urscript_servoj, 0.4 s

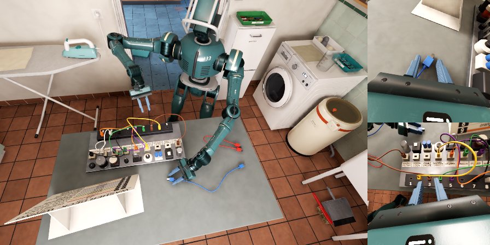R joints 110 61 -104 117 -87 52 13, 488 -169 189, 43 43 -79, 69 -72 -1, 28. L joints 71 14 -78 32 -63 34 -55, 743 99 15, 57 -58 -58, -71 -70 0, 40. Torso joints 385. Base. Camera 1013 199 968, -55 -15 -82, -34 94 6
servoj([1.9237, 1.0662, -1.8101, 2.0382, -1.5191, 0.9152, 0.2324]) # right
rq_move(190) # right
servoj([1.2349, 0.2507, -1.3609, 0.5540, -1.0977, 0.6017, -0.9555]) # left
rq_move(162) # left
set_torso([0.385])
set_base([0.000, 0.000, 0.0000])

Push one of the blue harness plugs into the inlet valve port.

servoj([1.2372, 0.2470, -1.3659, 0.5503, -1.1031, 0.5996, -0.9538]) # left
rq_move(254) # left
